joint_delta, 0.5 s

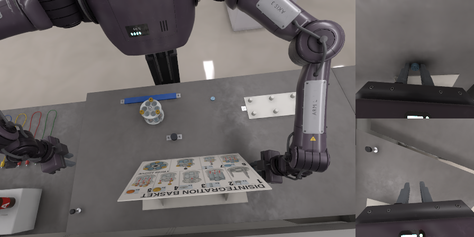R joints 107 74 -121 106 -75 0 11, 420 -385 158, 0 0 -100, -94 -35 0, 25. L joints 77 39 -115 53 -56 30 5, 541 309 16, -9 -33 -94, 97 -26 0, 27. Torso joints 816. Base. Camera 602 51 790, -40 -2 -92, 14 99 -9

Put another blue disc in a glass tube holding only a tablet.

L503498496490496508494490 B500500500
